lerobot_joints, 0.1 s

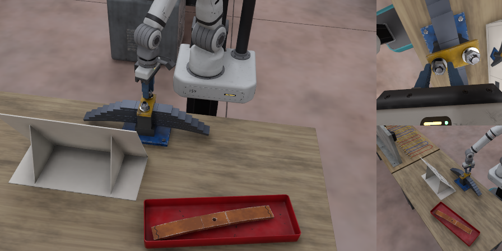R joints 31 7 129 -1 45 74, 378 -192 159, -1 0 -100, 97 -25 -1, 34. Torso joints 480. Base. Camera 1531 17 1059, -74 -4 -67, -10 99 6
{"j1.pos": 30.9, "j2.pos": 7.4, "j3.pos": 128.5, "j4.pos": -0.6, "j5.pos": 44.6, "j6.pos": 73.8, "grip.pos": 31, "t1.pos": 480.1, "forward.pos": 0.0, "left.pos": 0.0, "turn_left.pos": 0.0}

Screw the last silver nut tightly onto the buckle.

{"j1.pos": 30.7, "j2.pos": 7.2, "j3.pos": 128.8, "j4.pos": -0.9, "j5.pos": 44.2, "j6.pos": 44.2, "grip.pos": 31, "t1.pos": 480.1, "forward.pos": 0.1, "left.pos": 0.0, "turn_left.pos": 0.0}
